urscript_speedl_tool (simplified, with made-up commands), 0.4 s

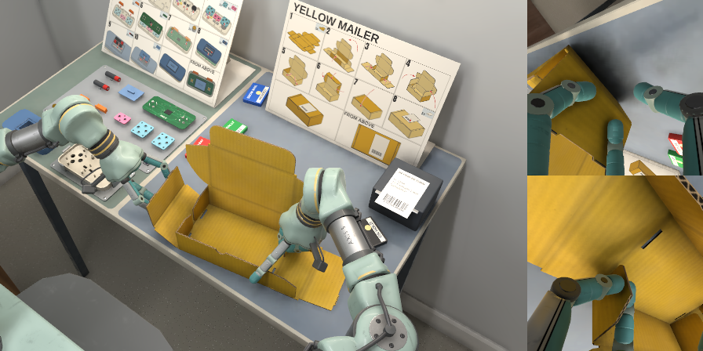R 53 981 599, -23 97 10, -95 -24 22, 70, tips 0 2 140, 98 57 127, 0 14 142. L -235 951 717, 55 81 -17, -71 57 41, 44, tips 0 30 146, 26 -15 147, -26 -15 146. Base. Camera 1015, 0 78 63, 100 0 0

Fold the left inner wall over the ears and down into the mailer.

right: speedl(in_tool([0.000, 0.000, 0.000, 0.00, 0.00, 0.00]), a=5)
right: rq_move(112)
right: set_thumb([0.000, 0.000, 0.000])
right: set_index([0.000, 0.000, 0.000])
right: set_middle([0.000, 0.000, 0.000])
left: speedl(in_tool([-0.003, -0.132, 0.038, 0.09, 0.01, 0.01]), a=5)
left: rq_move(176)
left: set_thumb([0.000, 0.000, 0.000])
left: set_index([0.000, 0.000, 0.000])
left: set_middle([0.000, 0.000, 0.000])
set_base([0.000, 0.000, 0.000])
